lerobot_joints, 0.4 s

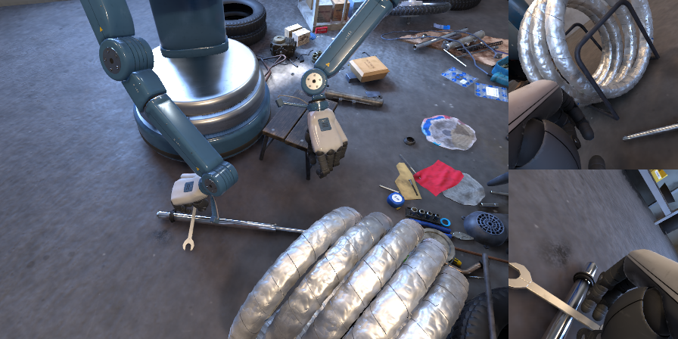R joints 31 -7 -53 34 12 -100 140, 541 -67 56, -27 5 -96, -25 -97 2, 22, tips 22 45 177, 34 88 178, 9 88 178, -14 57 93, -30 56 84. L joints 44 61 -102 106 -14 -50 109, 565 361 209, 13 1 -99, -99 -9 -13, 14, tips 24 -42 155, 24 -92 157, 9 -61 105, -14 -57 94, -30 -55 85. Torso joints 23. Camera 1190 78 1002, -64 8 -77, 15 99 -3
{"right_j1.pos": 30.9, "right_j2.pos": -7.0, "right_j3.pos": -53.1, "right_j4.pos": 34.2, "right_j5.pos": 11.8, "right_j6.pos": -100.1, "right_j7.pos": 140.0, "right_grip.pos": 16, "right_thumb_x.pos": 21.7, "right_thumb_y.pos": 44.9, "right_thumb_z.pos": 176.6, "right_index_x.pos": 33.8, "right_index_y.pos": 88.1, "right_index_z.pos": 178.2, "right_middle_x.pos": 8.8, "right_middle_y.pos": 88.0, "right_middle_z.pos": 177.9, "right_ring_x.pos": -13.9, "right_ring_y.pos": 56.7, "right_ring_z.pos": 93.4, "right_little_x.pos": -30.0, "right_little_y.pos": 55.7, "right_little_z.pos": 84.4, "left_j1.pos": 44.1, "left_j2.pos": 60.7, "left_j3.pos": -101.9, "left_j4.pos": 105.9, "left_j5.pos": -14.0, "left_j6.pos": -50.3, "left_j7.pos": 109.2, "left_grip.pos": 10, "left_thumb_x.pos": 24.3, "left_thumb_y.pos": -41.9, "left_thumb_z.pos": 154.5, "left_index_x.pos": 24.3, "left_index_y.pos": -92.0, "left_index_z.pos": 157.0, "left_middle_x.pos": 8.7, "left_middle_y.pos": -61.4, "left_middle_z.pos": 104.9, "left_ring_x.pos": -14.1, "left_ring_y.pos": -57.3, "left_ring_z.pos": 93.8, "left_little_x.pos": -30.1, "left_little_y.pos": -55.2, "left_little_z.pos": 84.7, "t1.pos": 23.0}

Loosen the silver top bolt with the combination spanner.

{"right_j1.pos": 31.2, "right_j2.pos": -6.8, "right_j3.pos": -54.4, "right_j4.pos": 34.0, "right_j5.pos": 13.0, "right_j6.pos": -99.7, "right_j7.pos": 140.5, "right_grip.pos": 16, "right_thumb_x.pos": 21.8, "right_thumb_y.pos": 45.1, "right_thumb_z.pos": 176.6, "right_index_x.pos": 33.8, "right_index_y.pos": 88.0, "right_index_z.pos": 178.2, "right_middle_x.pos": 8.8, "right_middle_y.pos": 87.9, "right_middle_z.pos": 178.0, "right_ring_x.pos": -13.9, "right_ring_y.pos": 56.8, "right_ring_z.pos": 94.0, "right_little_x.pos": -29.6, "right_little_y.pos": 55.7, "right_little_z.pos": 84.6, "left_j1.pos": 44.1, "left_j2.pos": 60.8, "left_j3.pos": -101.9, "left_j4.pos": 105.9, "left_j5.pos": -13.9, "left_j6.pos": -50.3, "left_j7.pos": 109.2, "left_grip.pos": 10, "left_thumb_x.pos": 24.3, "left_thumb_y.pos": -42.0, "left_thumb_z.pos": 154.6, "left_index_x.pos": 24.1, "left_index_y.pos": -91.9, "left_index_z.pos": 156.7, "left_middle_x.pos": 8.3, "left_middle_y.pos": -62.0, "left_middle_z.pos": 105.2, "left_ring_x.pos": -14.2, "left_ring_y.pos": -57.3, "left_ring_z.pos": 93.2, "left_little_x.pos": -29.7, "left_little_y.pos": -55.3, "left_little_z.pos": 84.9, "t1.pos": 22.3}
